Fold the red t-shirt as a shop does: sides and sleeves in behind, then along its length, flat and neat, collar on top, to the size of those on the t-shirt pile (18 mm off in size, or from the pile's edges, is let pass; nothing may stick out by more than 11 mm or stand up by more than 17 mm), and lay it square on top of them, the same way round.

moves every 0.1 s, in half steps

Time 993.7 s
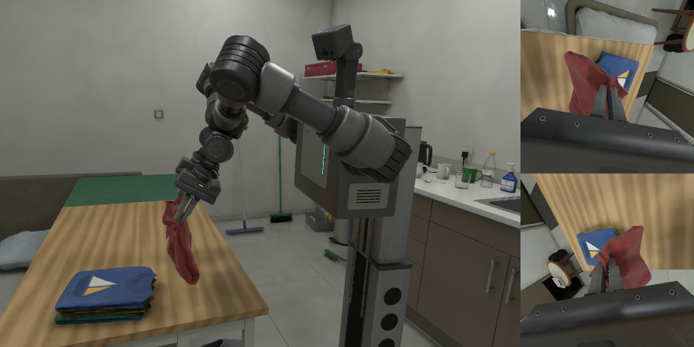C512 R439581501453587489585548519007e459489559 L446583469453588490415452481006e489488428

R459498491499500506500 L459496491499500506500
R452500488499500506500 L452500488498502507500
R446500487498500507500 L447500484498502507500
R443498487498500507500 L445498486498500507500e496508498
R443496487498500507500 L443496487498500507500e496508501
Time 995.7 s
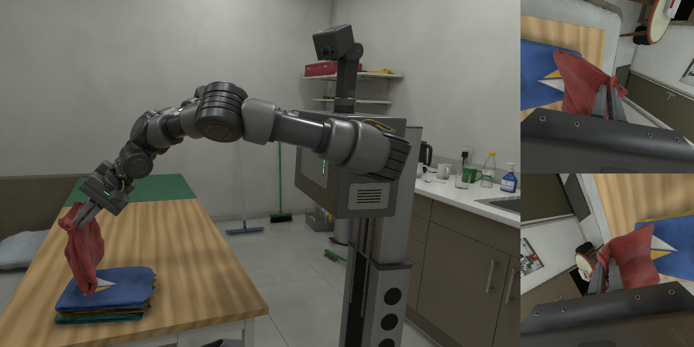C512 R378582487434574485572568516007e454509547 L385583455434574485428432483006e479510434

R452506488498500507500e498542474 L450504489498502507500e487542517
R454504491498502507500 L454506491498500507500
R459504491499500506500 L457504492
R461502491499500506500 L462502493499500506500
R467502492499500506500e503540470 L467502492499500506500
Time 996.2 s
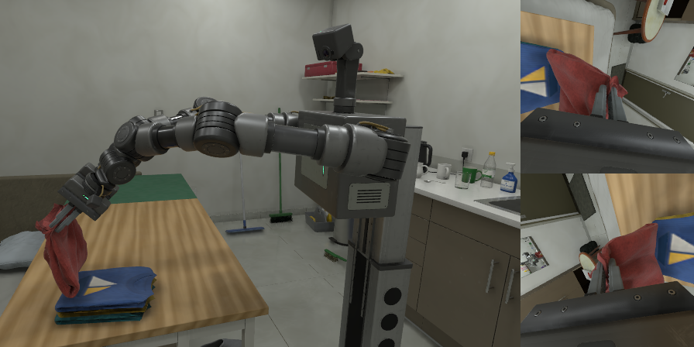C512 R366583484431571484569571516007e455519539 L373585452431571484431429485006e477520440

R474502494 L475502493
L486500498e498522511
Le500512500
hold
L502498499500500503500
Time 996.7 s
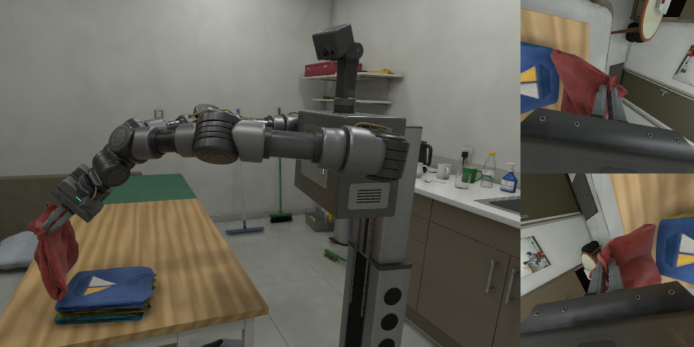C512 R362584484430570484568572516007e456523536 L370585451430570484432428485006e476524443

hold
hold
hold
hold
hold
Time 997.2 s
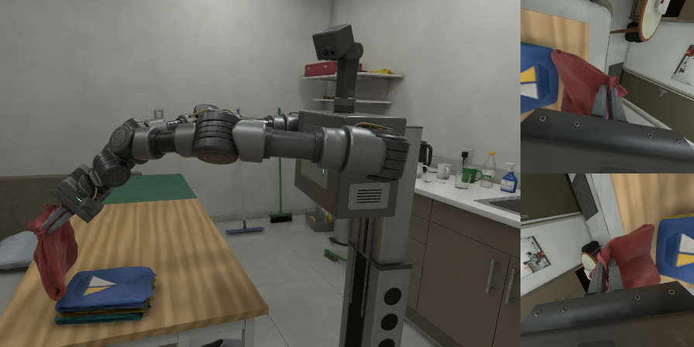C512 R363584484430570484568572516007e456523536 L370585451430569484433428485006e476524443

hold
hold
hold
hold
hold
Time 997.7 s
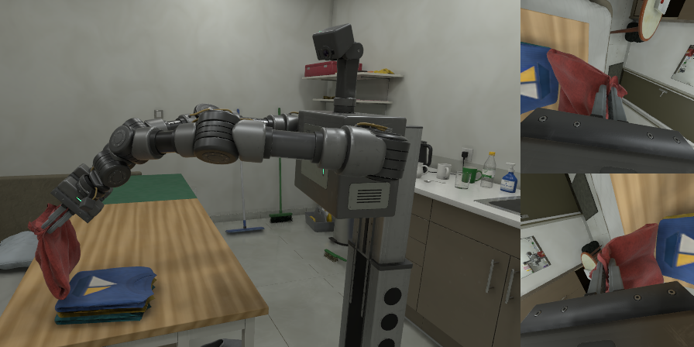C512 R363584484430570484568572516007e456523536 L370585451430569484433428485006e476524443

hold
hold
hold
hold
hold
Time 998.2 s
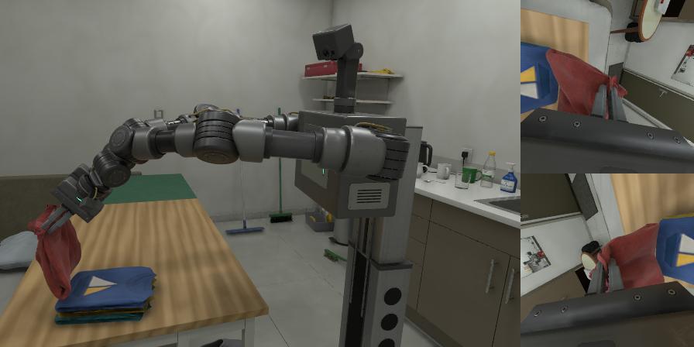C512 R363584484430570484568572516007e456523536 L370585451430569484433428485006e476524443

R496498498498500507500 L492498499498500504500
R490498497497500512500 L483498497497500510500
R486500498496500515500 L478500496495500514500
R484502499496500515500 L475502493496500515500
R485506496496500518500 L472504493497500517500
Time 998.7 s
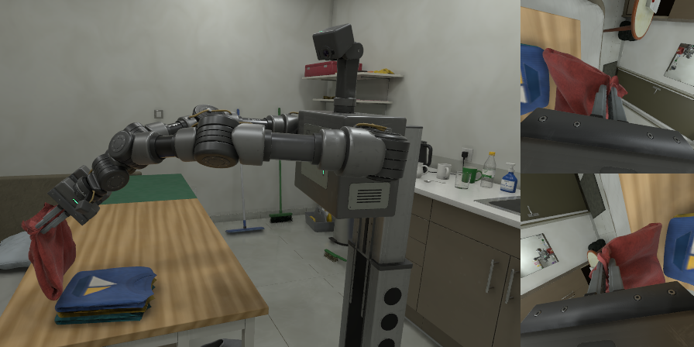C512 R360584483424563482561578514007e455524539 L366585450424563483438422486006e476527444

R486508495496500518500 L475506493496500518505
R488514497497500517500 L479512495496500518500
R489518498496500515500 L483516497496500515500
R492522499497500512500 L489520498498500514500
R497522500497500510500 L493522500497500510500
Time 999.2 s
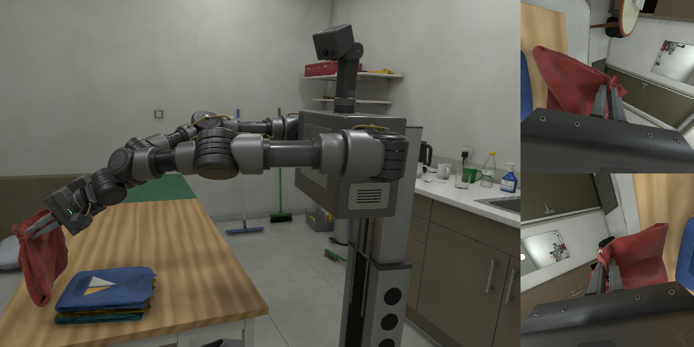C512 R357588482417552481550586511007e454530540 L361588449417552481449415488006e476534444

R507516502 L506516501499500506500
R515506504e493500520 L518506504
R524498505499500498500e490488524 L526500506500500500500
R529500506500500497500e492488526 L530500508500500497500
R532502506500500497500 L532500506
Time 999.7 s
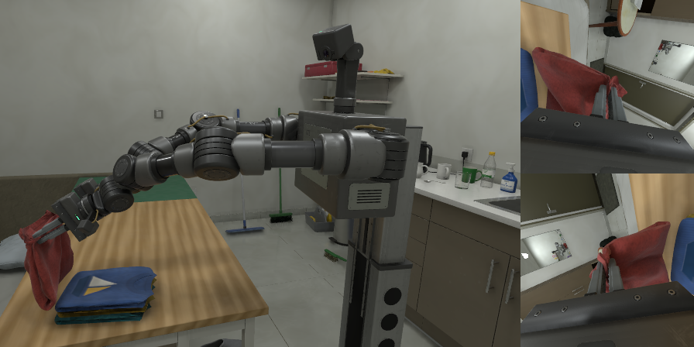C512 R361590483416551481549586511007e452529545 L365591450416550481451414489006e476532438

R533504508500500497500 L536502508500500497500
R536506508500500497500 L538504507500500497500
R538506507500500497500 L540504508500500497500
R539510509502500496500 L543508508500500497500
R541514509502500496500 L544510510502500496500
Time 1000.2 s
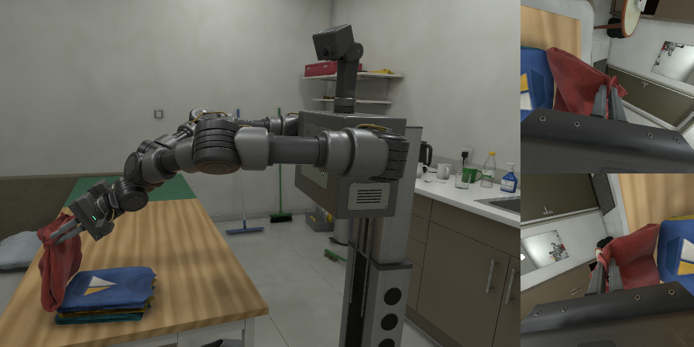C512 R370592485418553481552585512007e451526551 L374592452417553481449415488006e477527431

R543518511 L544516510501500494500
R541520509500500497500e496498515 L544520513
R539524509501500494500e497500510 L543522511500500497500
R537526510e499502508 L541524509502500496500
R539530509500500497500 L540528508501500494500
